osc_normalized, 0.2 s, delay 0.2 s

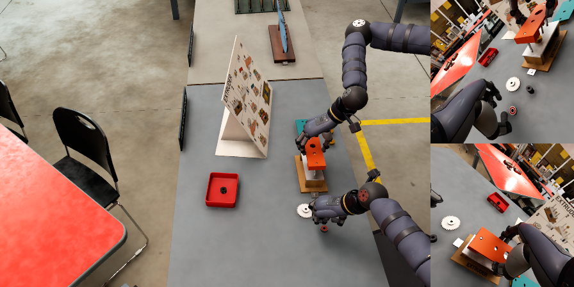R 475 7 963, -1 0 -100, 97 25 -1, 48, tips 15 16 124, 24 79 125, 6 79 125, -10 42 56, -22 41 51. L 415 229 893, 0 0 -100, -96 27 0, 16, tips 17 -26 107, 17 -69 108, 6 -44 75, -10 -40 66, -22 -39 59. Base. Camera 488 973 1923, 23 -68 -70, -96 -25 -7

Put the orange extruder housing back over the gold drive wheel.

[-0.013, -0.017, -0.003, 0.000, 0.000, 0.000, 0.32, 0.000, 0.000, 0.000, 0.000, 0.000, 0.000, 0.000, 0.000, 0.000, 0.000, 0.000, 0.000, 0.000, 0.000, 0.000, 0.000, -0.003, -0.026, 0.000, 0.000, 0.000, 0.68, 0.000, 0.000, 0.000, 0.000, 0.000, 0.000, 0.000, 0.000, 0.000, 0.000, 0.000, 0.000, 0.000, 0.000, 0.000, 0.000, 0.000, 0.000]
